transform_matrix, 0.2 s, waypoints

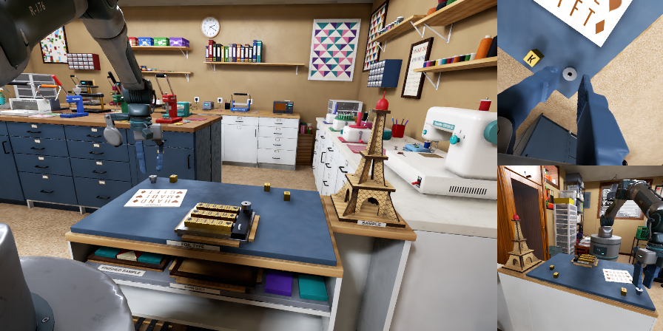R 634 358 66, 1 0 -100, -64 77 -1, 32. Base. Camera 11 -259 340, 89 35 -30, 38 -92 3
matrix: -0.767 -0.641 0.010 0.634 -0.641 0.767 0.000 0.358 -0.008 -0.006 -1.000 0.066; gripper: 0.032
base: 0.000 0.000 0.000

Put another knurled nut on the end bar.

matrix: -0.761 -0.648 0.009 0.634 -0.648 0.762 -0.001 0.354 -0.006 -0.006 -1.000 0.061
